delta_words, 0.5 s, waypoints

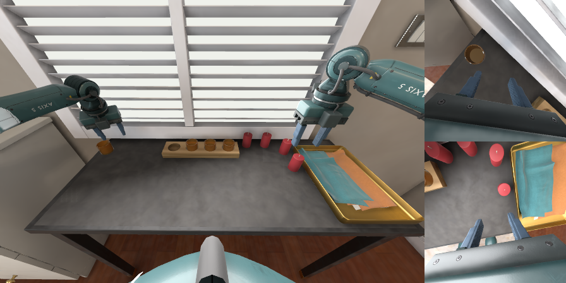R 282 262 335, 0 100 1, 100 0 -1, 55. L -403 333 472, -12 96 25, 88 -1 48, 60. Base. Head 0 38. Camera 435, 0 62 79, 100 0 0

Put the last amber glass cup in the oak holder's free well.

R right 0 tipaway 0 L left 53 down 4 away 2 ccw 4 B500500500 E499500
